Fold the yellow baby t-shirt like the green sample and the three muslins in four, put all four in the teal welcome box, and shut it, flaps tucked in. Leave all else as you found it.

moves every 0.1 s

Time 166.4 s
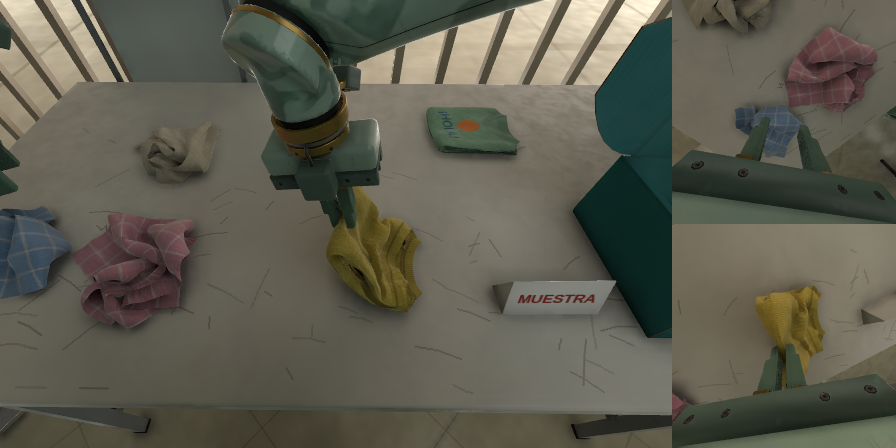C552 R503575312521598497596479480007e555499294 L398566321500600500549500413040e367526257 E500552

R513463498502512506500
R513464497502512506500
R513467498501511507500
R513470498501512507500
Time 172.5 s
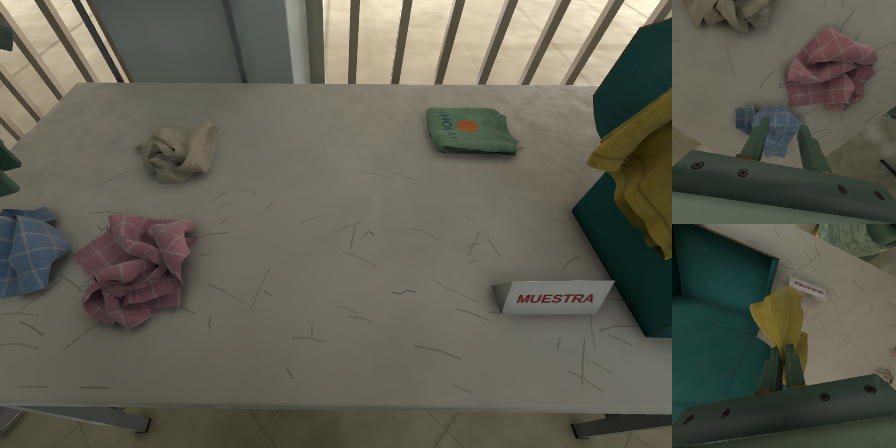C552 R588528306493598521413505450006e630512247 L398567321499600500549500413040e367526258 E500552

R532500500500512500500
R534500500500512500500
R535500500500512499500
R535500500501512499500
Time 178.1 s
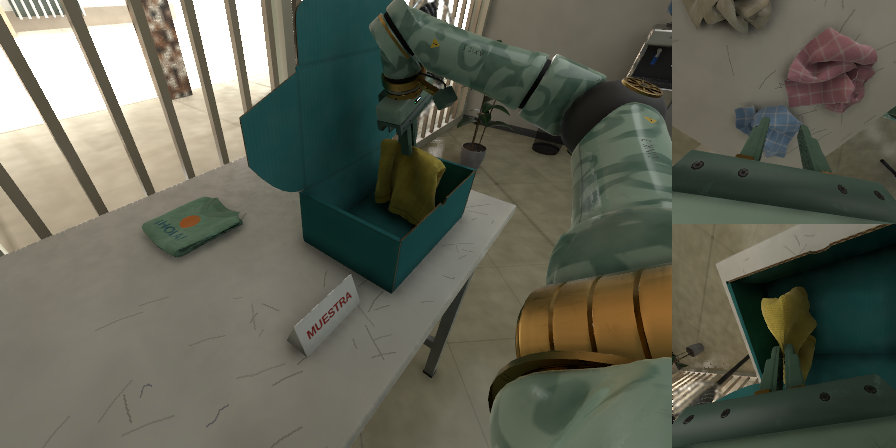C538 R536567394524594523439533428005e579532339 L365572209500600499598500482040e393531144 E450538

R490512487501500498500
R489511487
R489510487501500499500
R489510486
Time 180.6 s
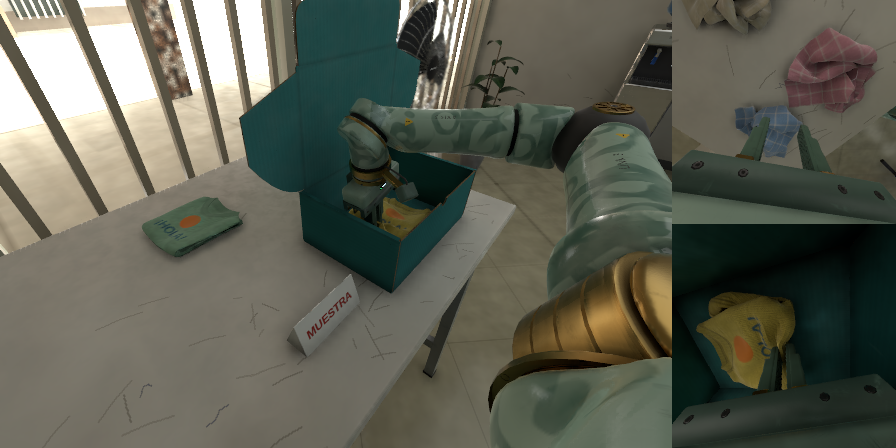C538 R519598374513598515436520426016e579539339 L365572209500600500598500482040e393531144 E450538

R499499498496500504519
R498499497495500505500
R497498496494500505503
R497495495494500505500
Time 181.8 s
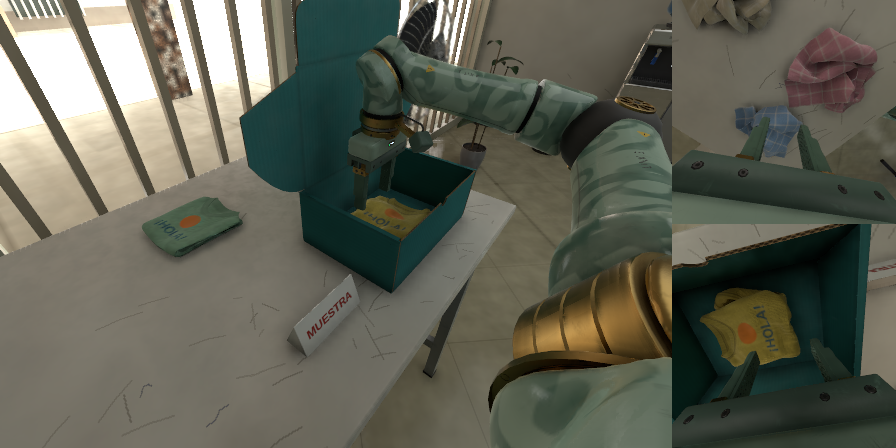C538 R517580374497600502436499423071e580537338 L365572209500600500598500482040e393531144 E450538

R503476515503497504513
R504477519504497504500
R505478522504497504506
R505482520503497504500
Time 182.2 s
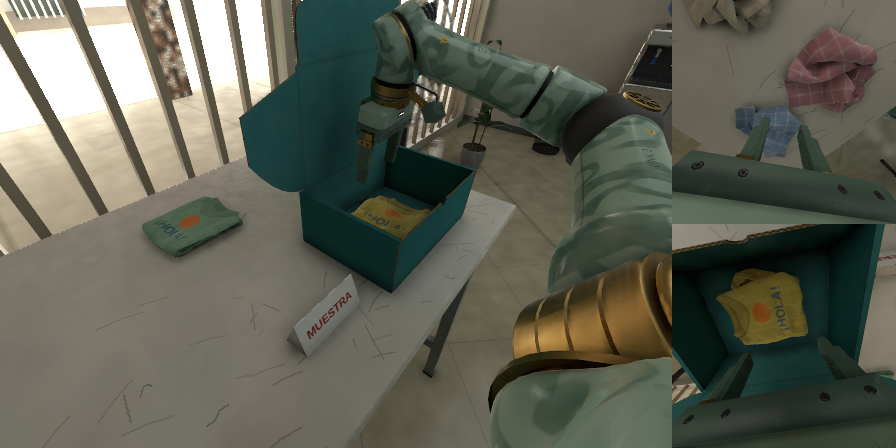C538 R519570383490599507440499420090e580536338 L365572209500600500598500482040e393531144 E450538

R504488514502498503500
R502494507502499501500
R501498502
hold
hold
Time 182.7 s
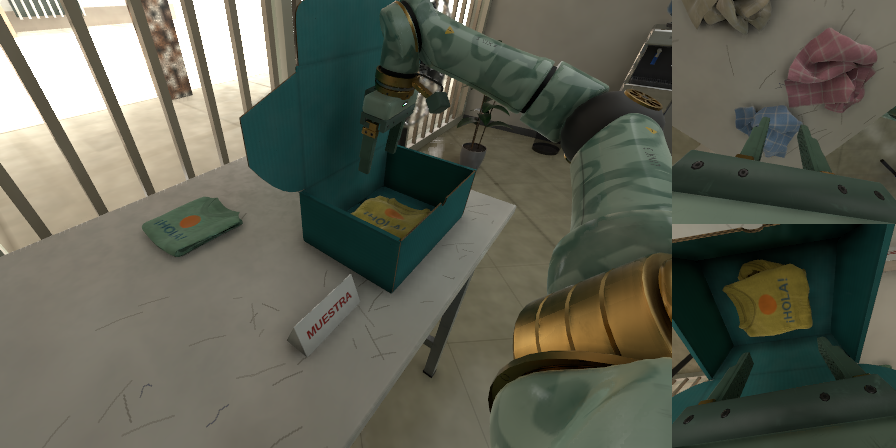C538 R520568386489599508441500419090e580535339 L365572209500600499598500482040e393531144 E450538

hold
R505498493499498499500
R510496486498495497500
R515493480498492496500
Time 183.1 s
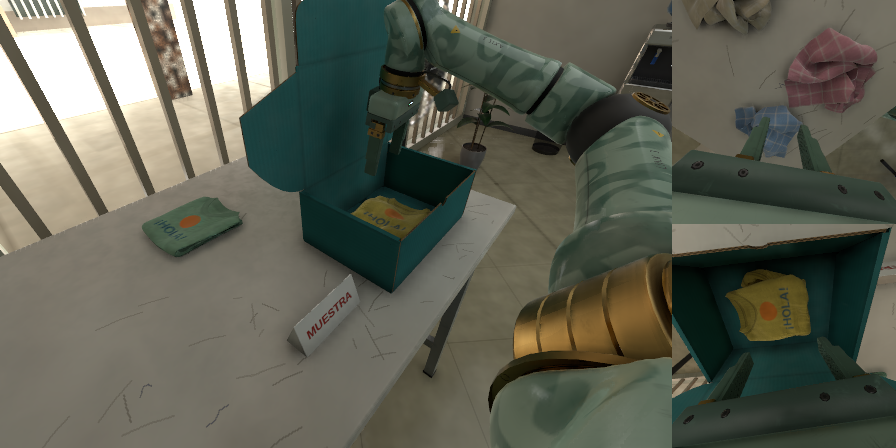C538 R522567382491599506446500416090e581535338 L365572209500600499598500482040e393531144 E450538

R518492475497491495500
R520492473497490494500
R520493474497490494500
R516494479497492496500
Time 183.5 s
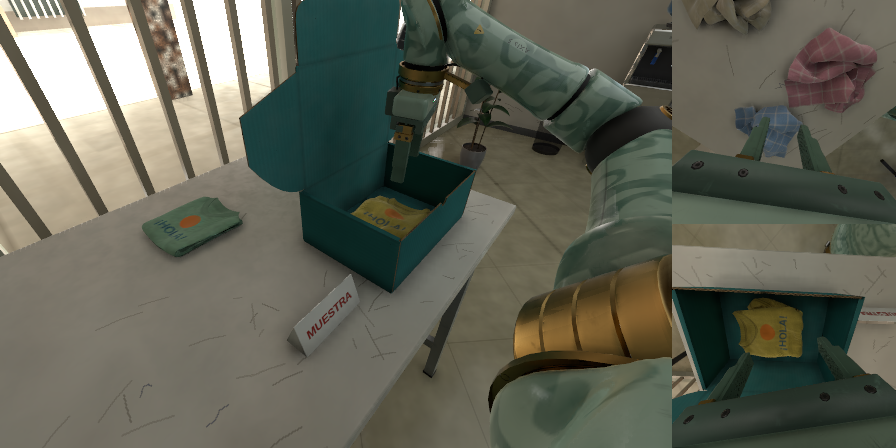C538 R531564371498600502459501409090e586538335 L365572209500600500598500482040e393531144 E450538

R510496485497495497500
R505497492
hold
hold
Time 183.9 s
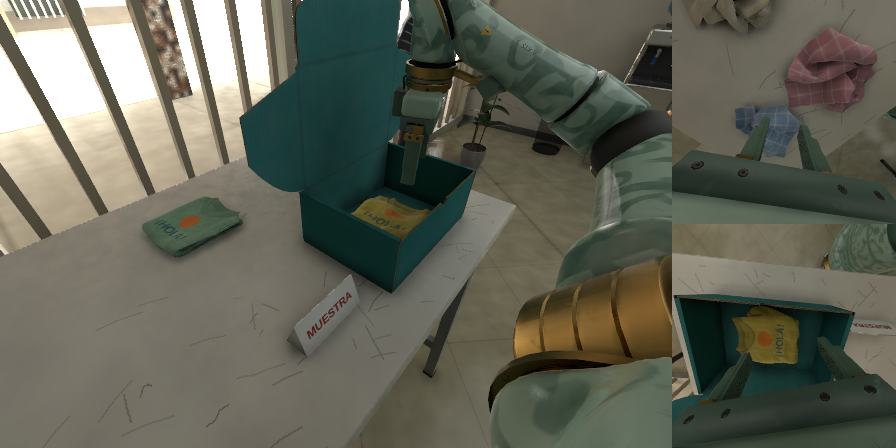C538 R532563368500600500461500408090e588539334 L365572209500600499598500482040e393531144 E450538

hold
E507501
E527504
E557508
E589513
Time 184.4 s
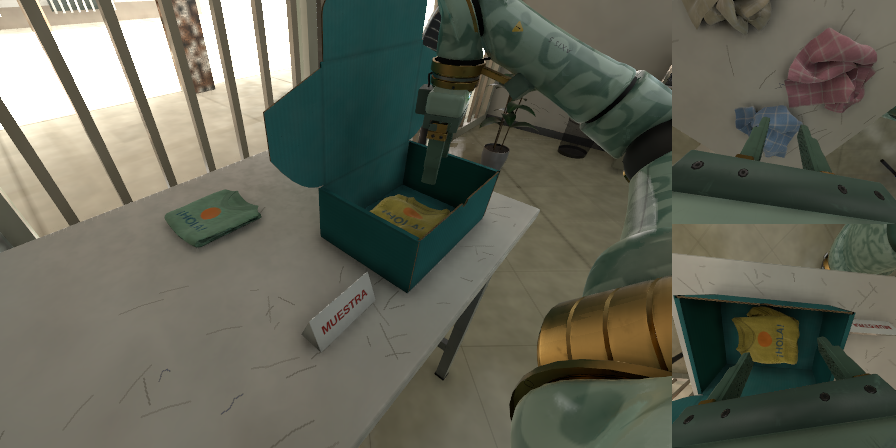C539 R546563364500600500452500412090e598538325 L364572222500600500596500472040e386531155 E456539

E618516
E638519
E648521
E647521
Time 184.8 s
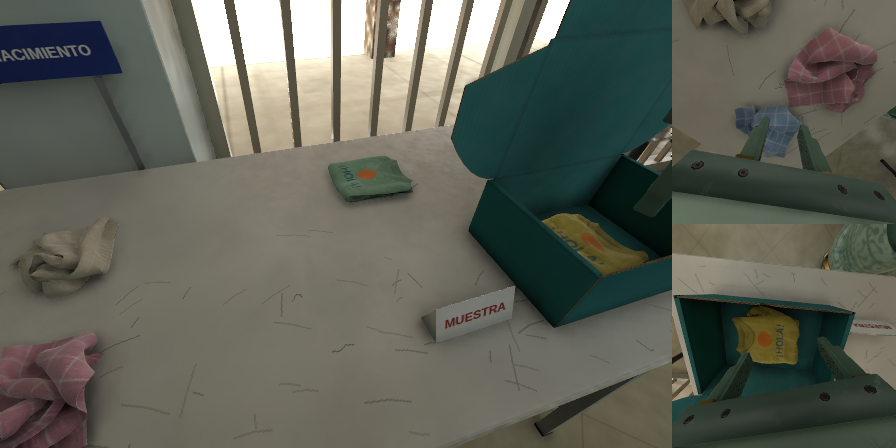C543 R611561319500600500413500450090e634537259 L381570295499600500567500426040e364529226 E487543

E635519
E613515
E582511
E548507
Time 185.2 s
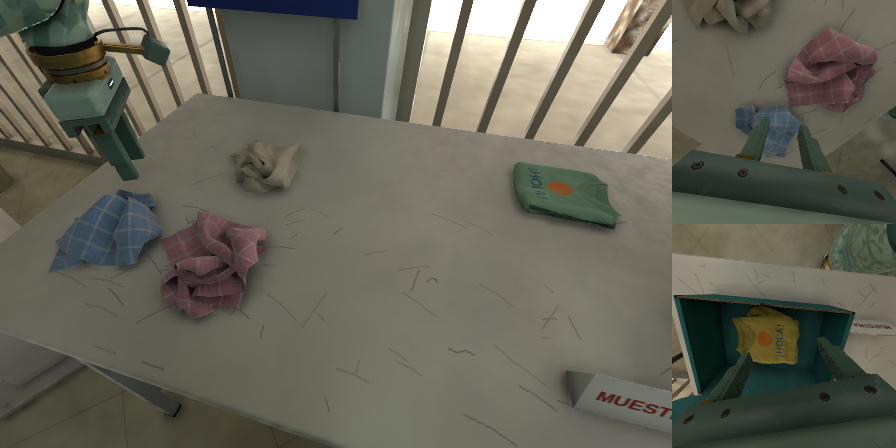C547 R641559252500600500400500501090e630535187 L430568346499600500521500402040e381528295 E518547

hold
hold
hold
hold
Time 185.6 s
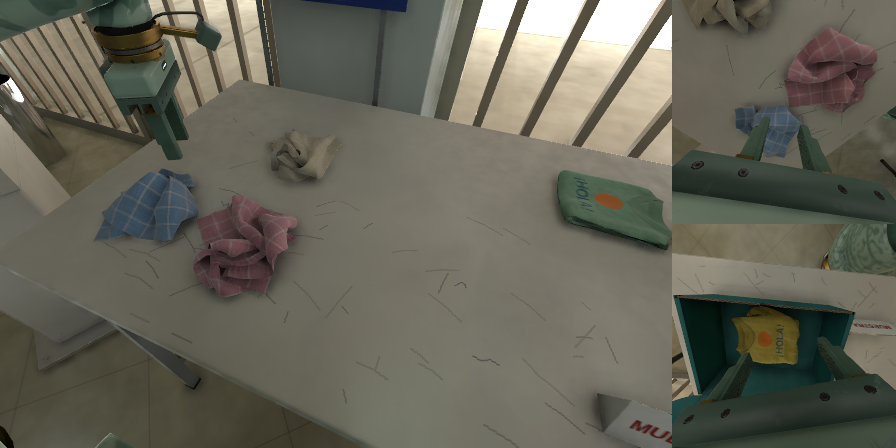C548 R642559240500600500400500508090e627535177 L439568351499600500513500401040e386528304 E522548

hold
hold
R495499502500496500497 L500501499500503500500
R489498504500491500500 L500502498500506500497
R483496507500487500500 L500503498500509500500
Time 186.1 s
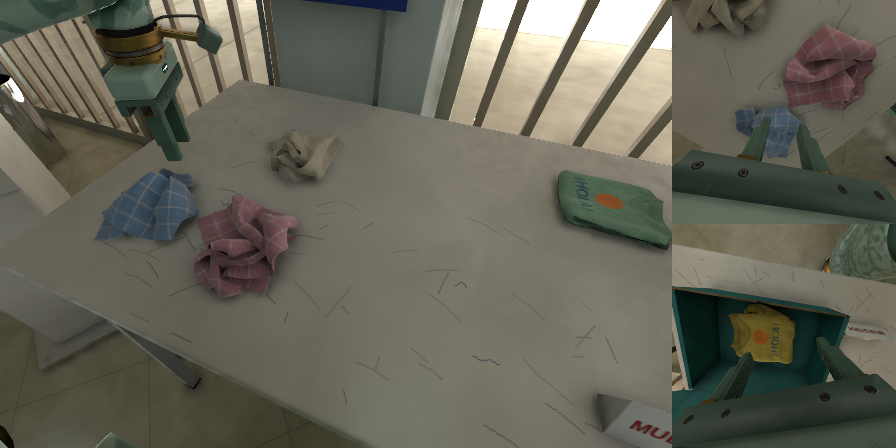C548 R639559242500600500400500499087e627534178 L439569350499600500507500400037e386528304 E522548

R480496509500485500494 L501504497500512499500
R479496511500484500500 L501506497500513499500
R479496511500484500497 L500505497500513500497
R479496511500484500500 L500505497500513500500
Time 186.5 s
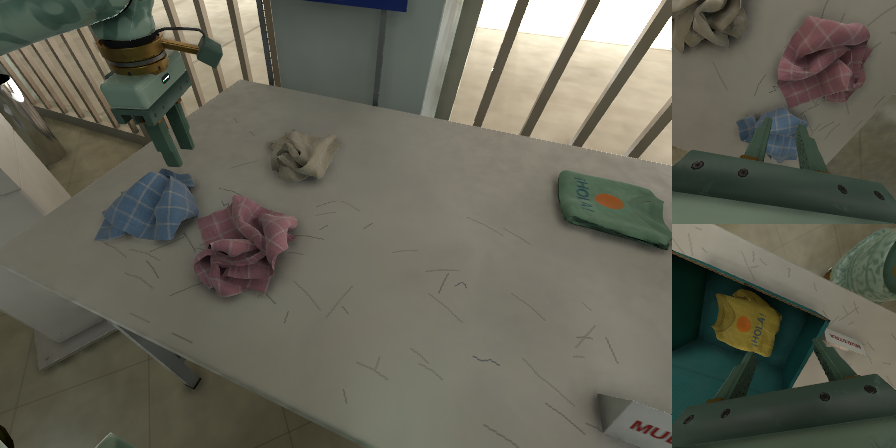C548 R630557247501600500403500475078e628532181 L440571349500600500487500401034e386530304 E522548

R479496511500484500497 L501505497500513500500
R480497511500484501500 L501506498500512500500
R480498511500484501496 L500506497500512500497
R480498511500484500500 L500505497500513500500
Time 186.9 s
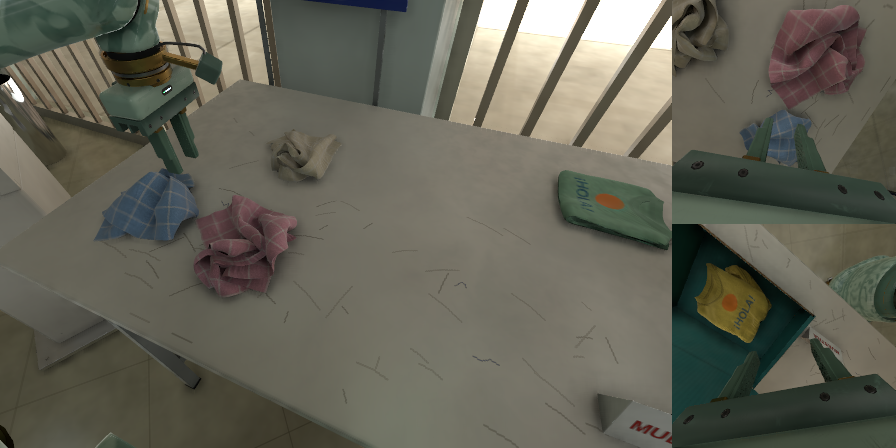C548 R621556252500600500412500452071e629530186 L440574348500600500468500405031e385531303 E522548

R481498511500484500500 L500505497500513500500
R481499511500484500500 L501506497500511500500
R481499511500484500495e500492511 L501506497500510500500
R482499511500483501500e500490512 L500506497500509499500
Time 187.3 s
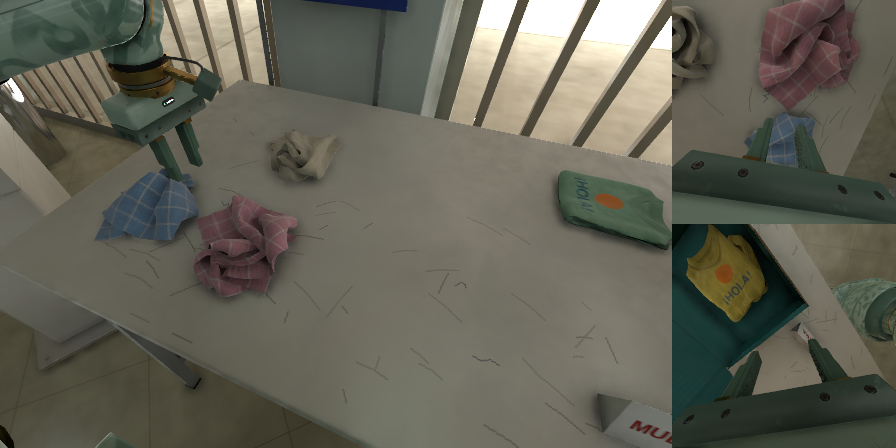C548 R613556257501600499427500432066e629527192 L440577347500600500452500412031e385533303 E522548

R482500511500483501500 L500506497500508499497
R482500512500484500500 L501507497500508500497
R482500512501484500496 L501506498500508500500
R482500512501484501500 L500506497500508500500
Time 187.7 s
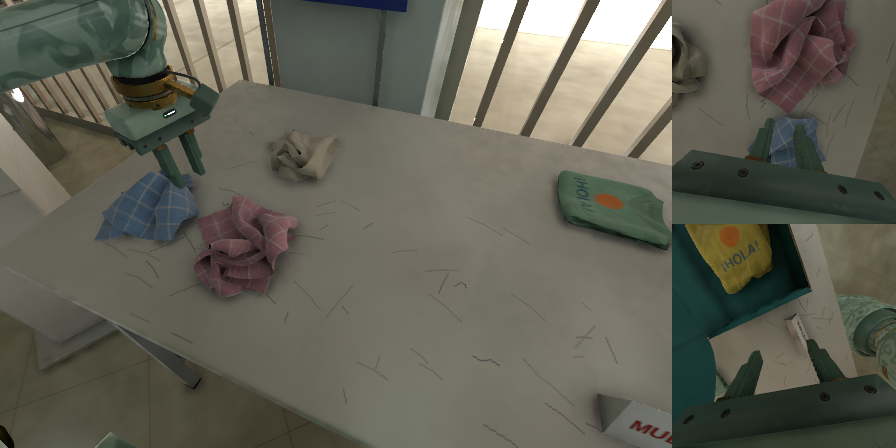C548 R605556263500600500446500416062e629524198 L441580346500600500442500419028e384534302 E522548

R483500512500484501500 L500506497500508500500
R484500513500484500500 L501507497500508500500
R483501513500484500496 L501507497500509500500
R483501513500484500500 L500507497500509500500
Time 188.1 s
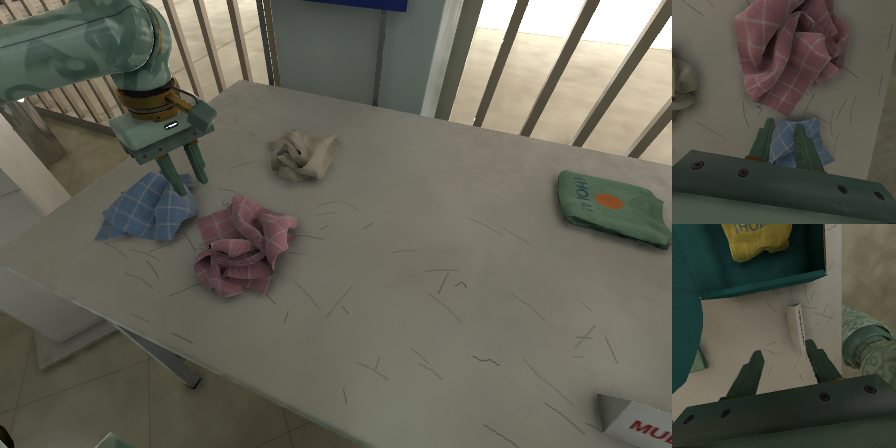C548 R598556269500600499468499405058e629521206 L441583345500600500432500427028e384535302 E522548

R484500512500484500500 L500507497500508500500
R485501513501484501500 L501507497500508500500
R484501513501484501495 L501507497500508500500
R484501513500484500500 L500507497500508500500
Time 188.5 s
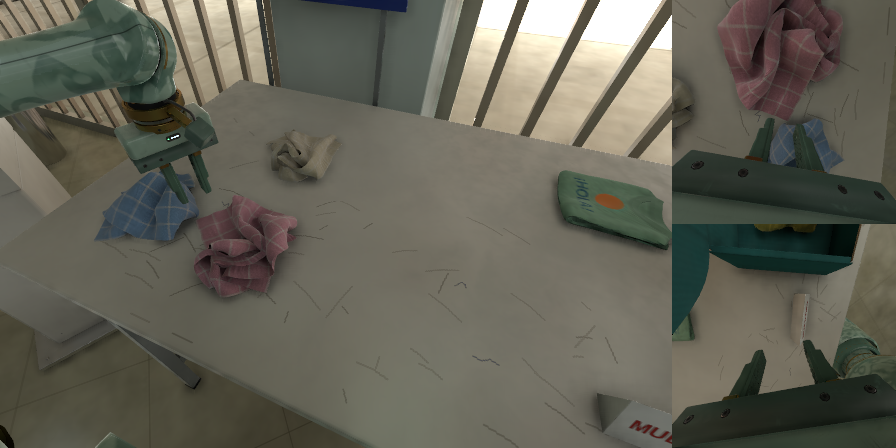C548 R591557274500600500492500400053e628520214 L441586344500600499423499436028e383536302 E522548

R485502514500484500500 L500507497500508499500
R486503514500484500500 L501507497500508499500
R486502513500484500497 L501508497501508500500
R489502510501487500500 L500506498501506500500
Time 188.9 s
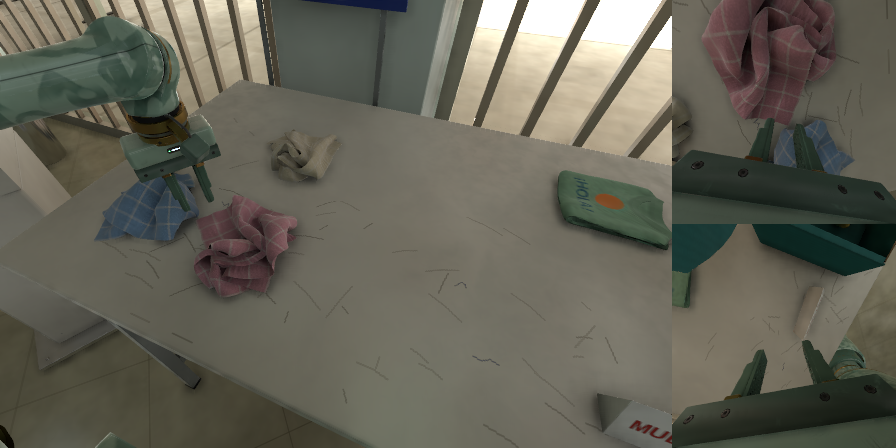C548 R585558281501600499517499401050e625518223 L442590343500600500416500446028e383538301 E522548

R492501507501492501500 L500504498500504500500
R496500503500496501500
L500500500500501500500
hold
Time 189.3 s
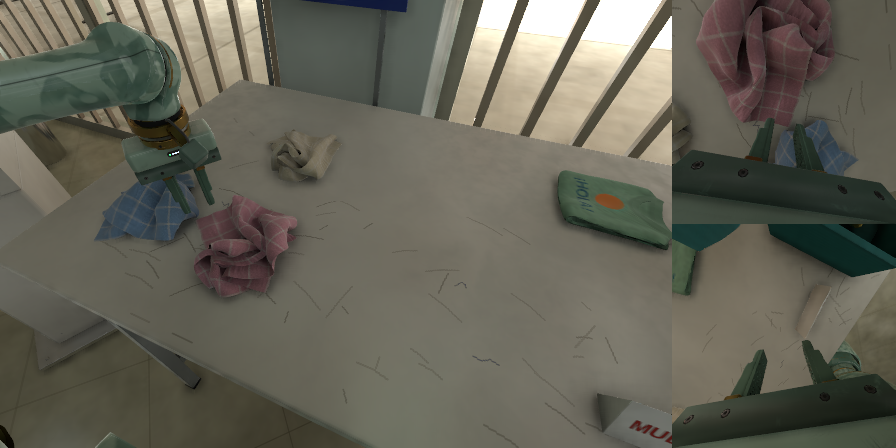C548 R584558282500600499522499402050e625518225 L441591343500600500414500448028e383538301 E522548

hold
L500499499
hold
L500501500
L500504500
R500500500 L500508501
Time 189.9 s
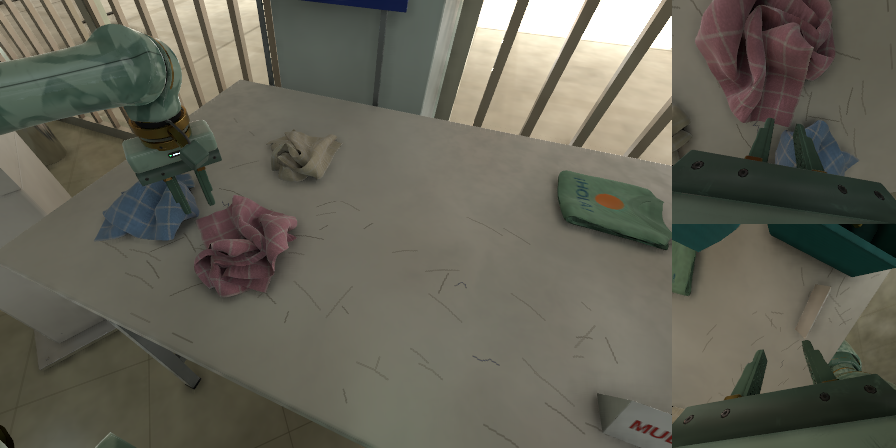C548 R584558282500600499522500402050e625518225 L442592343500600500414500448028e383538301 E522548

L499511501
L499513502
L499513502
L499513502
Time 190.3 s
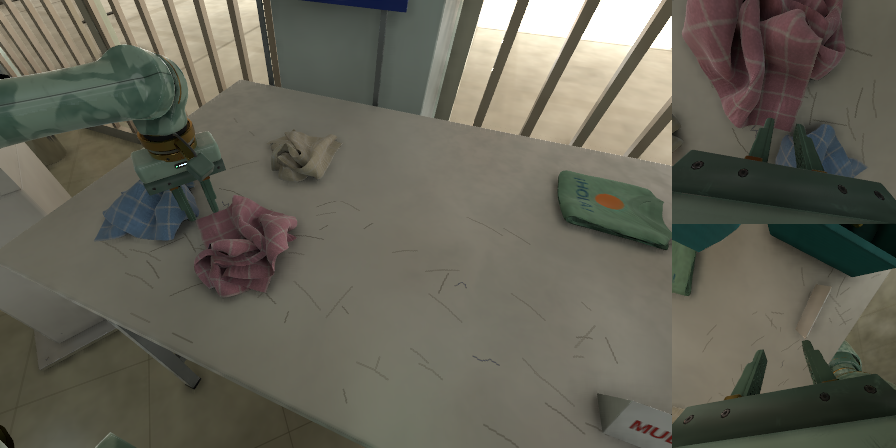C548 R584559282500600499522500402050e625518225 L441597344500600500414500448028e383540301 E522548

L500513502
L500511501
L499508501
L500504500
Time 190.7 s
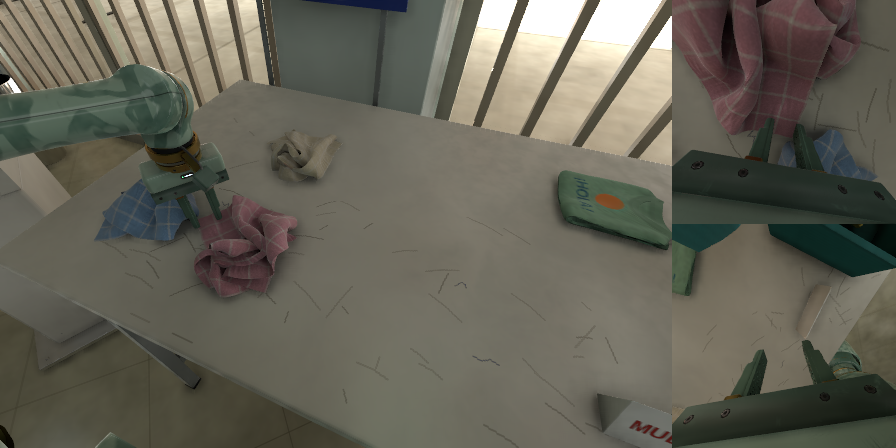C548 R584559282500600499522500402050e625518225 L441602345500600500415500448028e383542302 E522548

L500501500
L500500500500500500497
hold
hold
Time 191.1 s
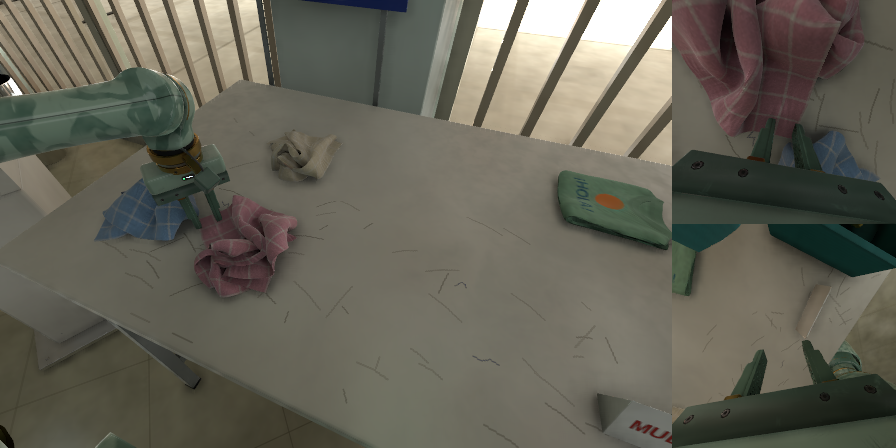C548 R584559282500600499522500402050e625518225 L441603345500600500415500448025e384542302 E522548

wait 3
L500501499
L500502499
L500503499
hold
hold
L500502499
hold
L500502499500500500495
hold
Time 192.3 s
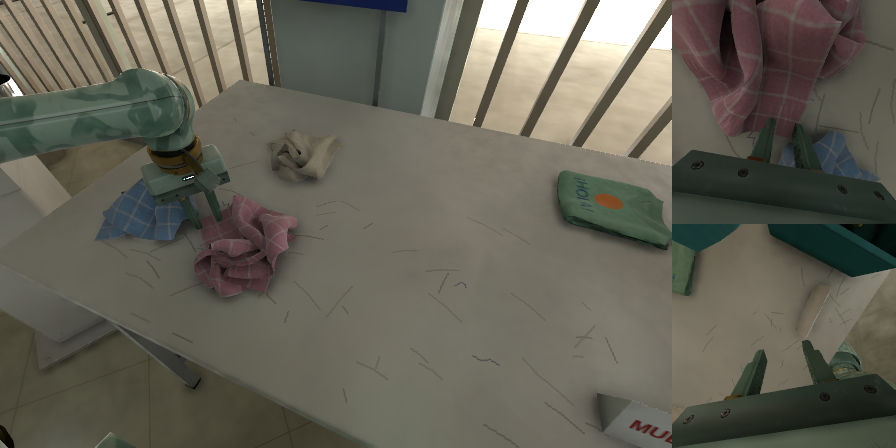C548 R584559282500600499522500402050e625518225 L441603345500600500415500448023e384542302 E522548

hold
hold
L500502500500500500496
hold
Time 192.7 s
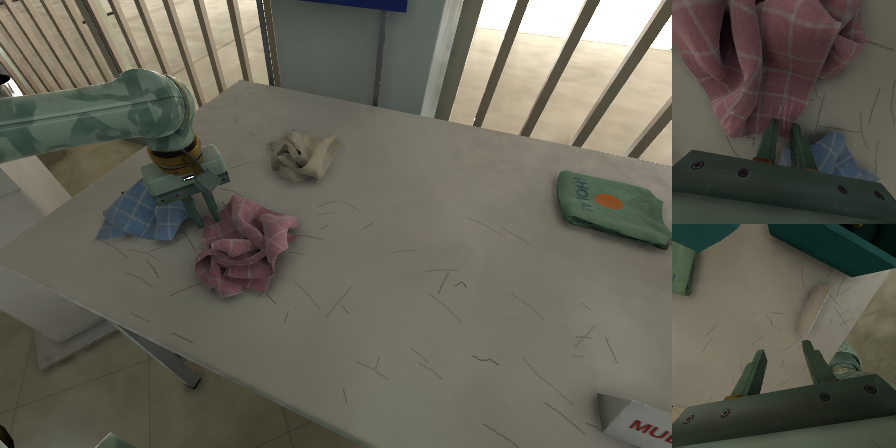C548 R584559282500600500522500402050e625518225 L441603345500600500415500448017e384542302 E522548

hold
hold
L499503499499500499494
hold
hold
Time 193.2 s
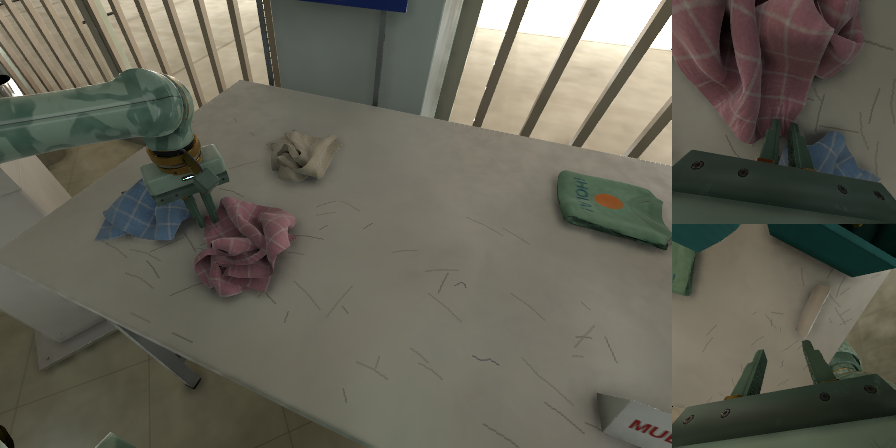C548 R584559282500600500522500402050e625518225 L441603345500600500414500448012e383542302 E522548

L500502500
L500502500500499500497
hold
L500502499500500500500
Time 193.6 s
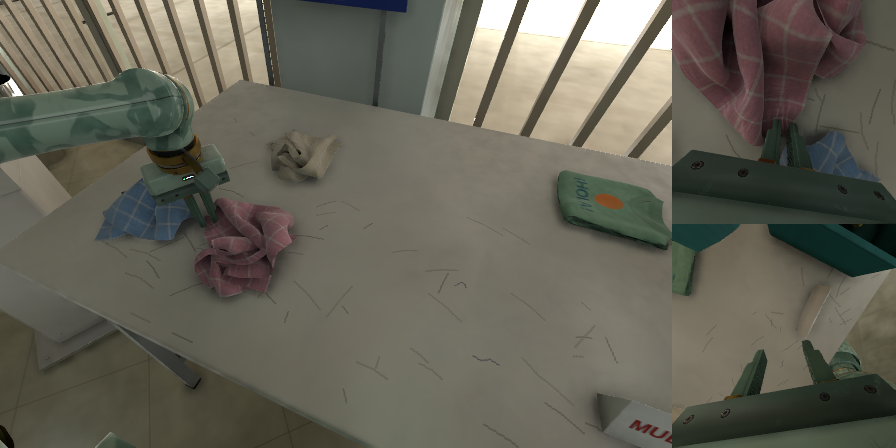C548 R584559282500600500522500402050e625518225 L441603345500600500415500448010e383542302 E522548

hold
L499503499500500500496
hold
L500502499
hold
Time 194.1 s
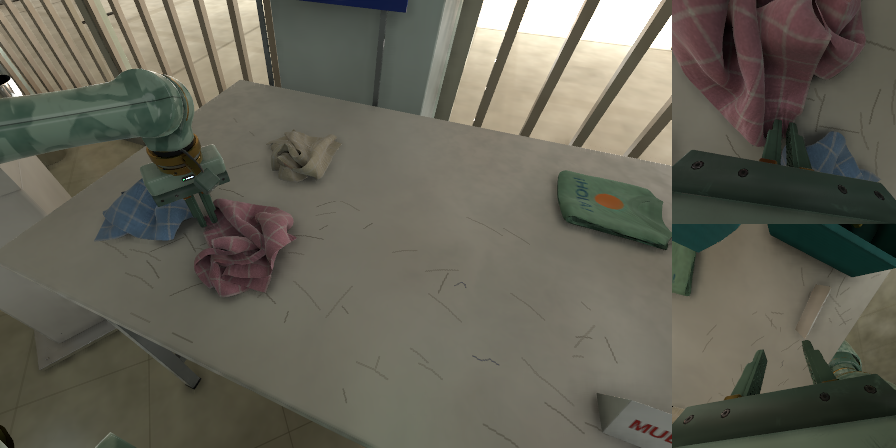C548 R584559282500600500522500402050e625518225 L441603345500600501415501448008e383542302 E522548

hold
L500503499
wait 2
L500499499
L500496499499500500500
L500492499
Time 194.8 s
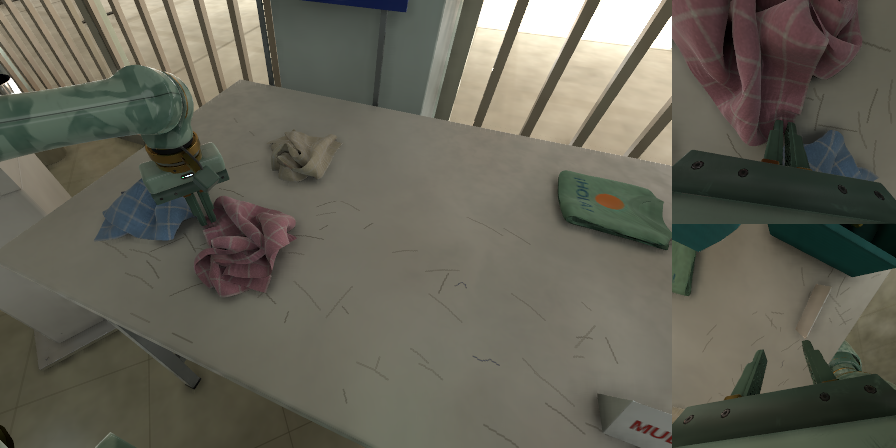C548 R584558282500600499522500402050e625518225 L441602345500600500415500448004e383542302 E522548

L500489499
L501487499
L502485499500499500495
L504481499501498500500
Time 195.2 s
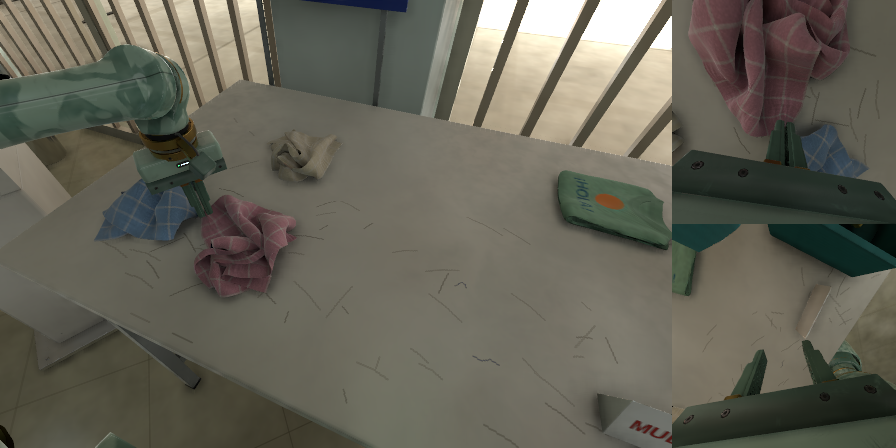C548 R584558282500600499522500402050e625518225 L442596345500600500415500447002e383540302 E522548

L506477499503496499500
L509473498503495498500
L511469498503495498500
L514466498503495499500
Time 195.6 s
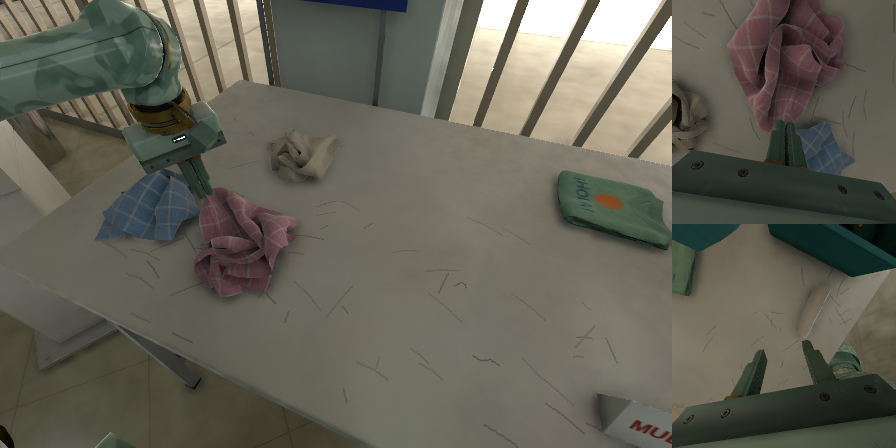C548 R584558282500600499522500402050e625518225 L446583344503600505419505441002e384537302 E522548

L516464498503495499500
L518463498503495498500
L519462498503495498500
L519464499503495499500
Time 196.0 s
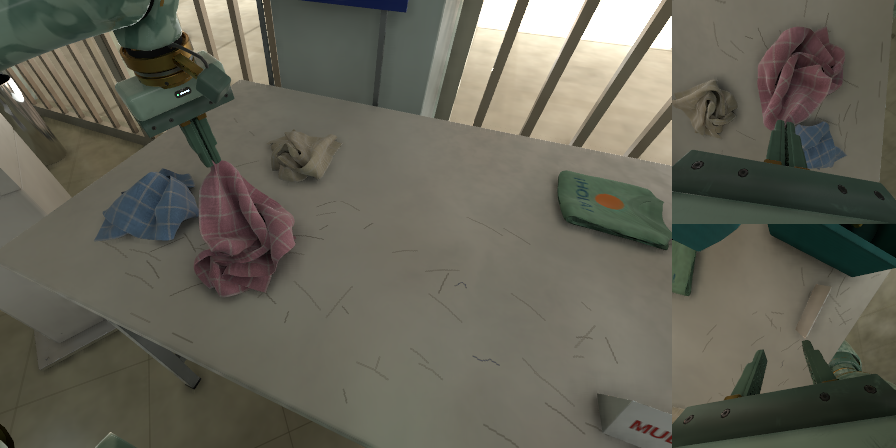C548 R584558282500600499522499402050e625518225 L454567343505599510424510435002e388532306 E522548

L519466499503495498500
L519467499506495496500
L520467499508494494500
L522468499509494494500
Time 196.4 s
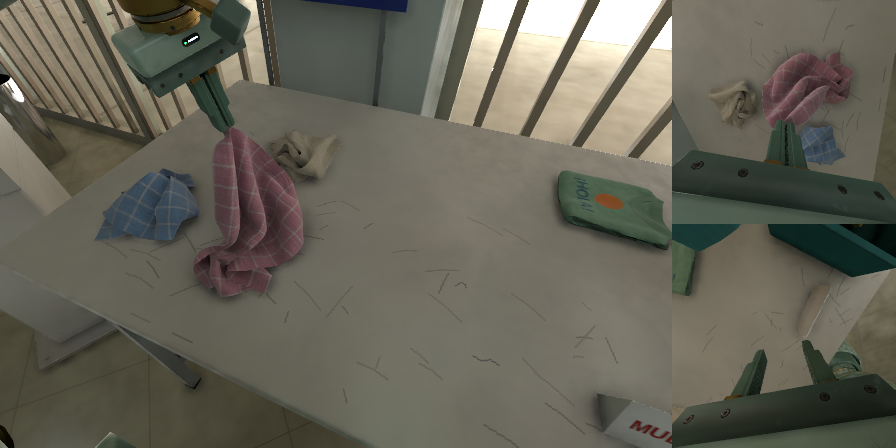C548 R584558282500600499522499402050e625518225 L463552343510597520431521431002e394525310 E522548

L524469499509494494500
L525469500509494493500
L526469500509494493500
L526469500509494493500
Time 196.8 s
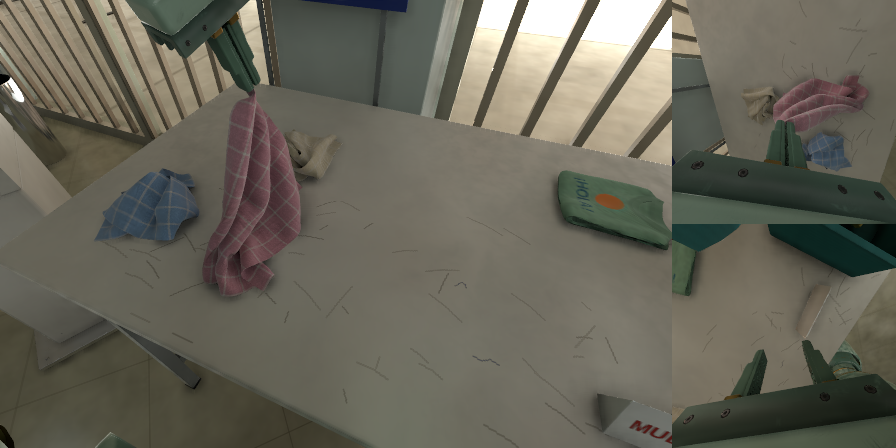C548 R584558282500600499522499402050e625518225 L474539343516592534441537429002e400518312 E522548

L527469500509494494500
L527468500509494494500
L527469500509494493500
L527469500509494493500
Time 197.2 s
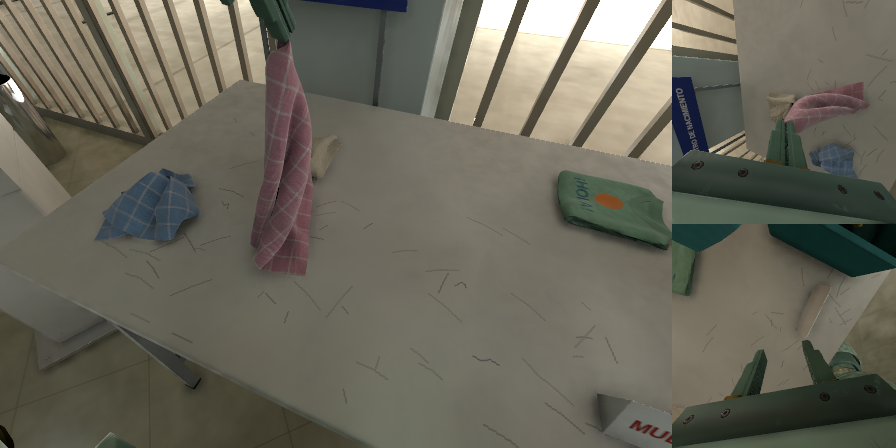C548 R584559282500600499522499402050e625518225 L485527344520586546450550429002e408510314 E522548

L527469500509494493500
L526469499510495492500
L526469499511497492500
L525469499511497492500
